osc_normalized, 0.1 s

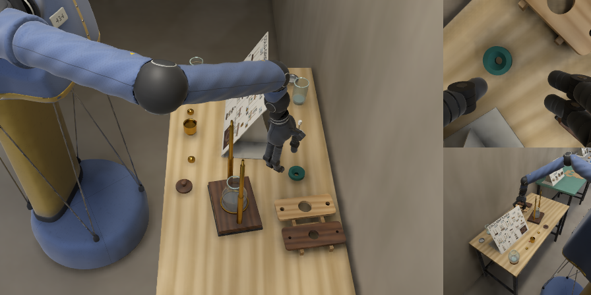R 891 -97 138, 19 3 -98, -48 -87 -12, 67, tips 0 -46 176, 15 44 178, -15 44 178. Base. Camera 915 -1193 1421, -14 64 -75, 97 22 1

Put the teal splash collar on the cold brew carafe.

[0.076, 0.057, -0.087, -0.011, 0.090, 0.007, 0.06, 0.000, 0.000, 0.000, 0.000, 0.000, 0.000, 0.000, 0.000, 0.000, 0.000, 0.000, 0.000]
